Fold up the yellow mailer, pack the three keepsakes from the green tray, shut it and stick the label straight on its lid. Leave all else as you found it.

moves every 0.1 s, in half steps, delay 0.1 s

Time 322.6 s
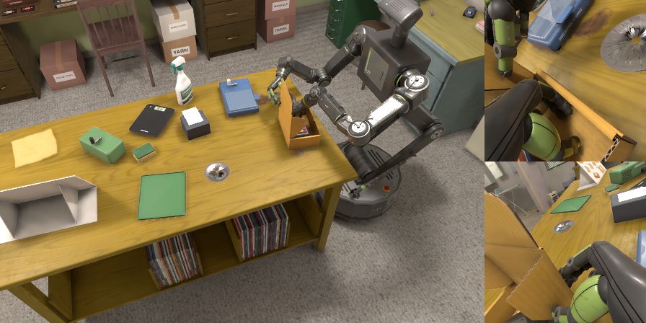C550 R537809606529552420406500466024t510515624i524554626m506554625r490541566l479539560e599829681 L555836604500600498598499480032t515478624i523432625m506429625r490460566l479461560e615789533

R502500490497516500500t504510499i499497498m500498498r500500499l500500499 Lt497500501i502493502
Rr500500497l500500498
Rt503509499i499497499m500496499l501500497 Li503491502
Rt503508499i499496499r500500497
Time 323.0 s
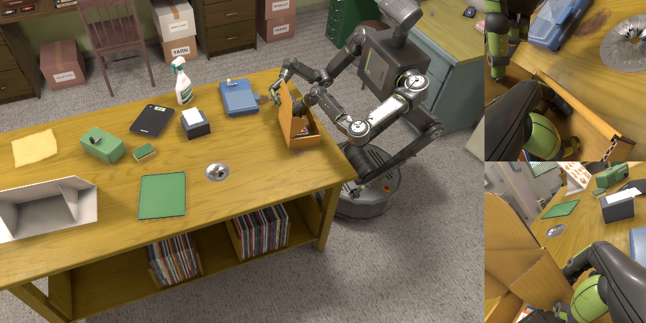C550 R537809605521552417403500475015t511521623i523551625m507551624r490541564l479539558e602831681 L555836605500600497598499480032t515477625i523431625m506429625r490460566l479461560e615789533

Rt503509499i499494498m499496499r500500497l501501498
Rt503510499i499494499m499496499l500501498 Lt498501500i502491501
Rt502511499i499494499m499495499r500501498 Lt499501500
Rt502512498i499494498m500495498r500501498l500501498
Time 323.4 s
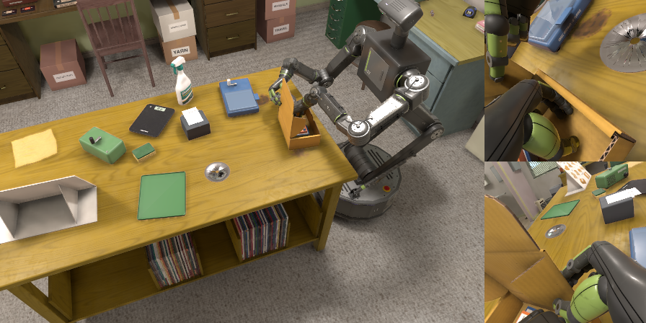C550 R537809605521552417403500475010t512524624i523548625m506549624r490541561l479540555e602831681 L555836605500600497598499480032t514476625i524430625m506429625r490460566l479461560e615789533

Rt502514497i498493497m500493498r500501498 Lt500502500
Rt502516496m500493497r500501498l500501498 Li501491501
Rt502515496m499493498r500501498 Lt500503500
Rt501516496i499495498r500501498l500500498
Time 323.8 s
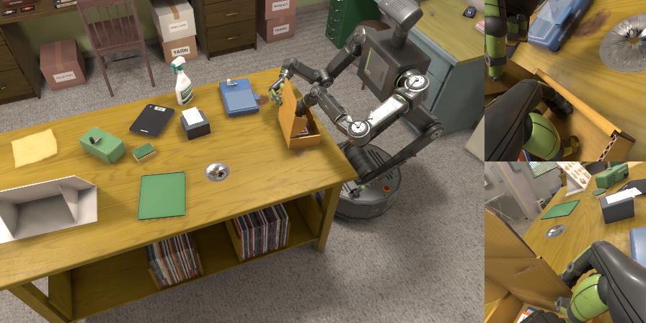C550 R537809605521551417403500475002t512528623i522544623m507545623r490542559l478541553e603831681 L555836605500600498598499480032t514476624i524430625m506429625r490460566l479461560e615789533

Lt501503500
R506498500500494500500t501507498i499498499m500497498l501500500
R514496504500486500500t500499500i499501500m501500499r500500501l500500501 Lt501504501
R515494505500480500500t500497500i500504501m501503500 Lt502504501
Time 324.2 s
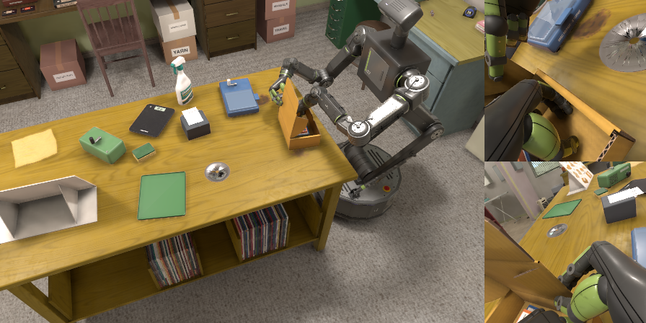C550 R538809605523552418404500472002t511527624i523543623m507545624r490543557l479541552e602831681 L555836605500600498598500479032t514476624i524430625m506429625r490460566l479461560e615789533

R511494506500478500500t501496499i500502499m501505499
R508494506500476500500t503490500i502520501m502521500r500500502l501499502 Li501490502
R507494505500474500500t505478499i501537498m502536499l501498503
R504496505500476500500t505474500i499548495m500543499r500497504l500499502 Lt502504501
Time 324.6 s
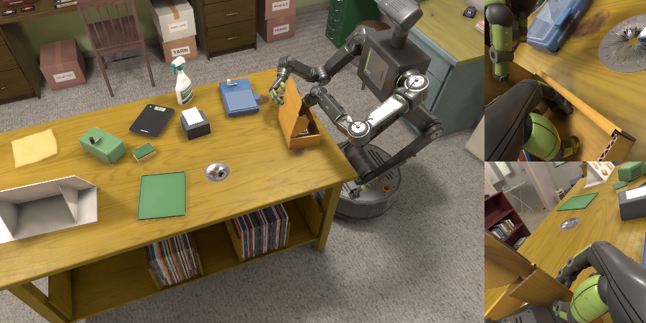C550 R540808607539552424411500454036t513514624i524564625m509566624r490542560l479540554e598828684 L555836605500600498598500479032t514477624i524430625m506429625r490460566l479461560e615789533

R501496504500476500500t502483500i497538494m498526500r500498504l500500502 Li500489502
R498500504500476500500t500497500i499514500m497509501r500499504l500500502
R497500505500478500500t500504501i501497504r500500502
R495502507503484500500t500505500r500500502l500500502 Lt503503501
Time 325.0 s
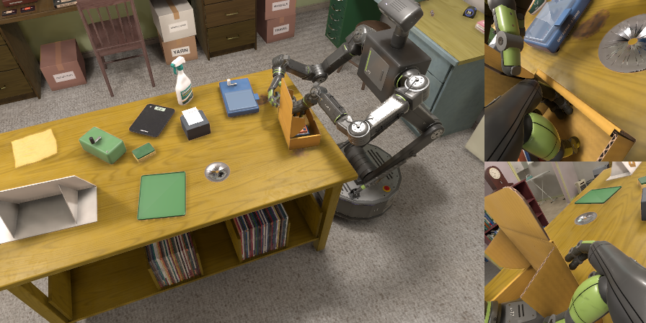C550 R541808608552551431420500440079t515500624i523596623m507591625r490540564l478540557e593824684 L555836605500600498598500479034t514478624i524430625m506429625r490460566l479461560e615789533

R494504511505494503500i501494502l500500502
R492506515507500505500 Li501489501
R489506518507504505500r500500501
R483502526504510502500 Li501489501
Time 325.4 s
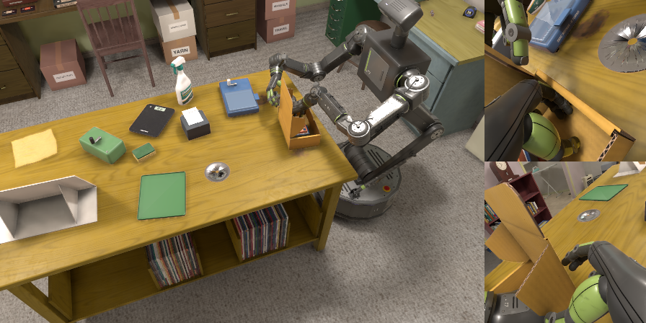C550 R540809611552555435422500438073t515503624i524591625m507591625r490540565l478540559e591822685 L555836605500600498598499479033t515478625i524430625m506429625r490460566l479461560e615789533

R478500535501512502500l501499501 Lt503503500
R492492555509510508500 Li500489501
R515480578522504516500
R541472581529500518500
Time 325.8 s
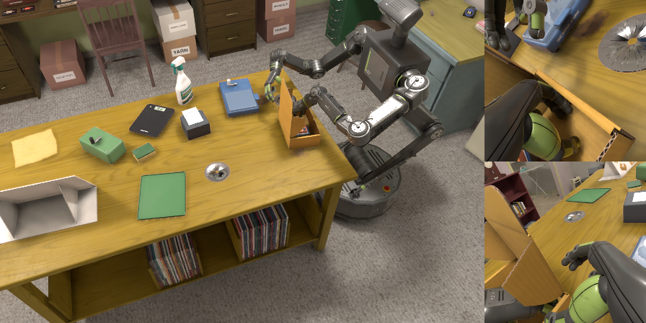C550 R537808621544562435417500444073t515503624i524590625m507591625r490540566l479539560e592822691 L555836605500600498598499479033t515477624i524429625m506429625r490460566l479461560e615789533

R562470568530500519500e516490561
R551478540520500514500e513494539
R523492514
Lt502502501i501491502
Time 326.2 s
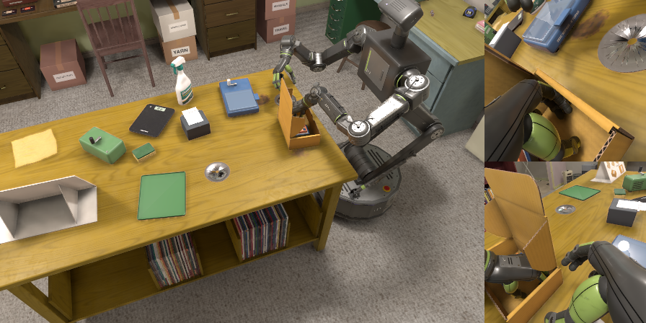C550 R547804634535577447417499444073t515503624i524590625m507591625r490540566l479539560e594819703 L555836605500600498598500479035t515478624i523428625m506429625r490460566l479461560e615789533

hold
R499500498502500499500
hold
L505522493t501501500
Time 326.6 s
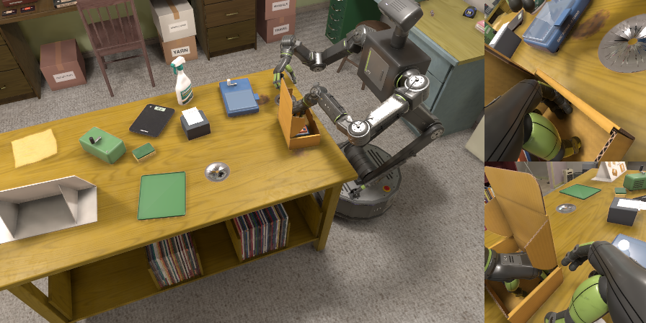C550 R547804634536577447417500444073t515503624i524590625m507591625r490540566l479539560e595819704 L555836605500600498598499479035t516479625i524428626m506429625r490460566l479461560e615789533

L503508495i501491501
L508492491
L521472482t499499500i500494501
L538448477t498498500i500501500
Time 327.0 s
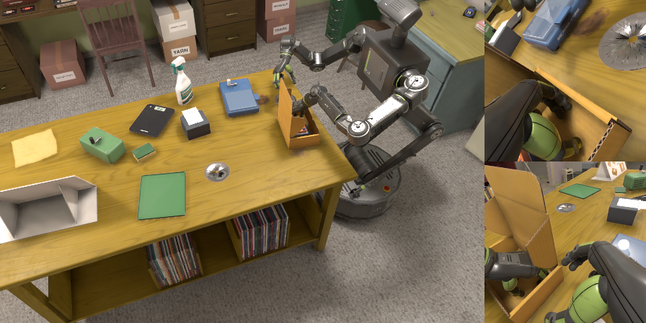C550 R547804634536577447417500444073t515503624i524590625m507591625r490540566l479539560e594819704 L556835604502600496598497479040t517479625i525421627m506429625r490460566l479461560e615788533

L545430485i499507499e503462476
L541420496500502500500i499508499
L538426498503508503500
L539438496505518506500
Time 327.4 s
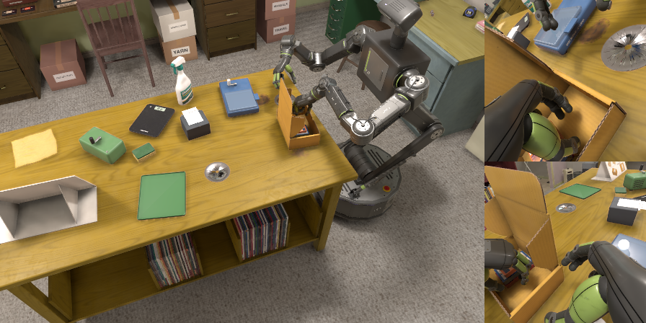C550 R547804634536577447417500444073t515503624i524590625m507591625r490540566l479539560e594819704 L565820602501600496598498478035t515478625i524427626m506429625r490460566l479461560e616782527

L539454484508526509500
L543466476509530511500
L543478470512532511500
L543484468512534511500
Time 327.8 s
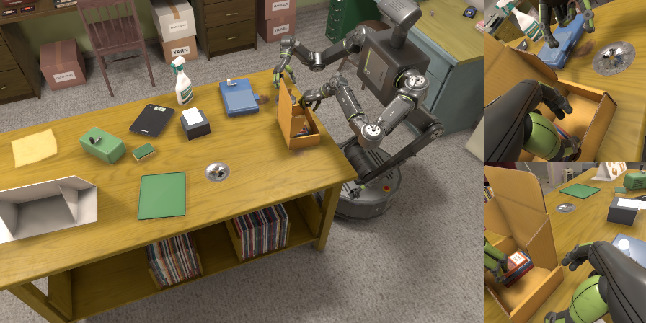C550 R547804634536577447417500444073t515503624i524590625m507591625r490540566l479539560e594819704 L574811598493600504590508457034t515478625i523428626m506429625r490460566l479461560e627779515

R502498499 L542488463511534512500
L541492462511532512500
L542496460512532511500
L541500459512534511500
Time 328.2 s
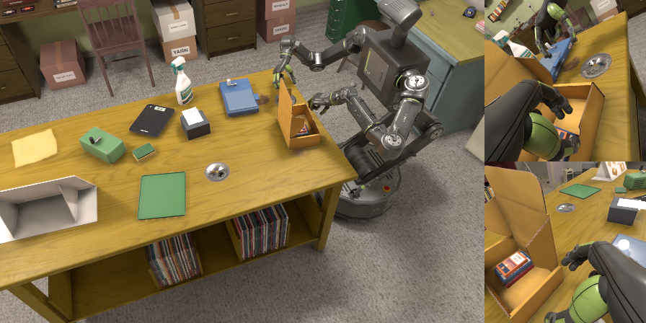C550 R547804634536577447417500444073t515503624i524590625m507591625r490540566l479539560e594819704 L582809591486598513577519439034t515478625i523428626m506429625r490460566l479461560e640780505

L538502459512534514500
L535504461511530512500
L531504468508526509500
L521502476507520508500
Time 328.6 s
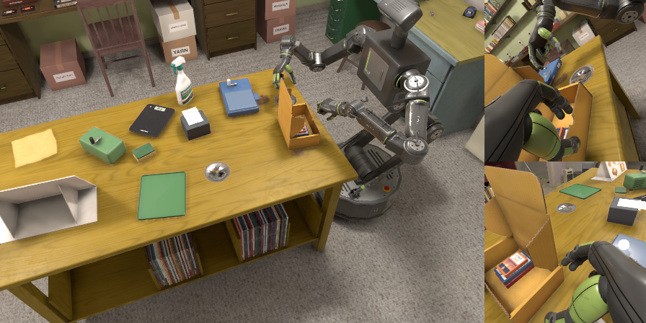C550 R547804633536577447417500444073t515503624i524590625m507591625r490540566l479539560e594819704 L590810583482595525558530425034t515478625i523428626m506429625r490460566l479461560e659778497

hold
L503500497
hold
hold
hold
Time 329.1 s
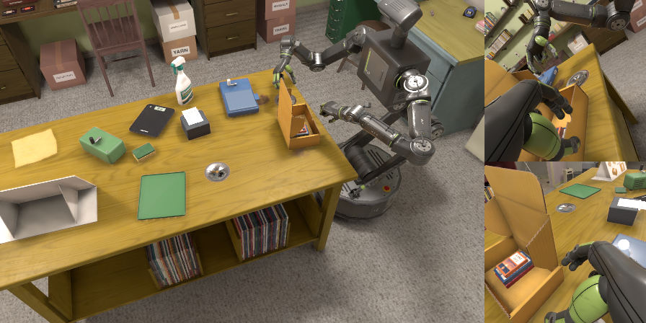C550 R547804633536577447417500444073t515503624i524590625m507591625r490540566l479539560e594819704 L592810581482594528553534422034t515478625i523428626m506429625r490460566l479461560e665778496

hold
L504498502
L506496500
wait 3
Lt508496500i501494500m500498501
Lt534481495i502478499m500483503r500503508l500501502
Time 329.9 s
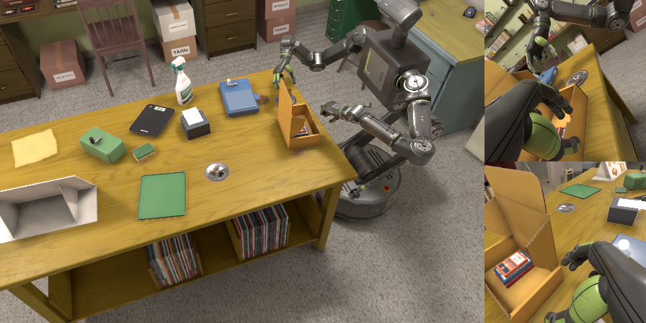C550 R547804633536577447417500444073t515503624i524590625m507591625r490540566l479539560e594819704 L592810581482594528553533422034t515478625i523428626m506429625r490460566l479461560e666778496

Lt550460482i503448488m500461502r497485541l498498521
Lt543444465i502440475m499432484r493437552l490471543
Lt513439456i501458477m498442479r493403527l483426530
Lt491454465i500480485r495410490l483421504
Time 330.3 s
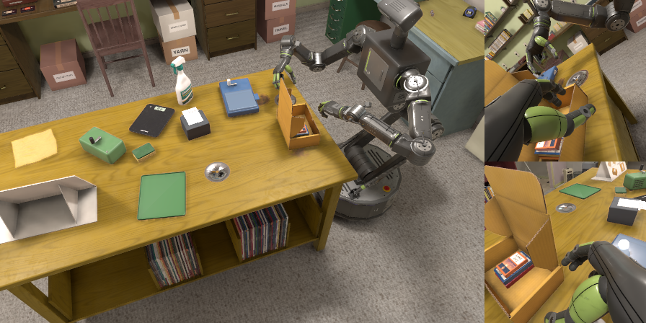C550 R547804633536577447417500444073t515503624i524590625m507591625r490540566l479539560e594819704 L592810581482594528553533422043t566442609i526380616m506388627r488446608l478458583e666778496

Lt486475481i500491491m499488491l488447483
Lt492492495i500495494m500492493
R500498500 L501500502t495498500i500499498m500493494r500496495l499494494
R477492480496494498500 L510522515504508502500t497499500i500501500
